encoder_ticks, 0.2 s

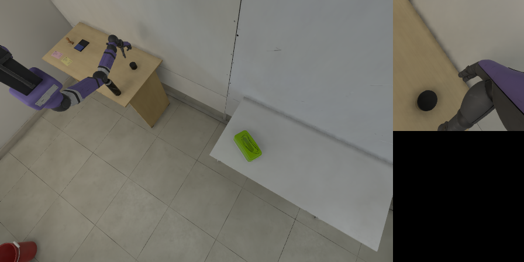R joints 73 53 50 -7 -75 3, 246 -689 204, -5 13 -99, 36 -92 -14, 93, tips 15 -10 122, 24 103 119, 6 105 123, -9 32 79, -18 32 71. Torso joints 270. Base. Camera -1037 -20 1440, 25 -25 -94, -85 -52 -8
2875,2655,2621,1968,1199,2088,93,15,-10,122,24,103,119,6,105,123,-9,32,79,-18,32,71,270,0,0,2048

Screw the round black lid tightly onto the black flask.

2876,2657,2627,1964,1192,2091,93,15,-10,122,24,103,119,5,105,123,-9,31,79,-18,32,71,245,0,0,2048
